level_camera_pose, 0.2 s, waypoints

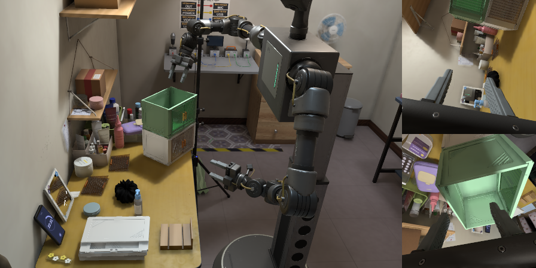R -95 694 1813, -29 86 -42, 83 0 -56, 70. L 96 881 1262, -82 0 57, 0 100 0, 56. Base. Camera 1091, 3 49 87, 100 -5 0
R476673703471586458583500444070 L524720566418500557500600500056 B500500500

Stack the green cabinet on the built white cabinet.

R480670700472586457583499444070
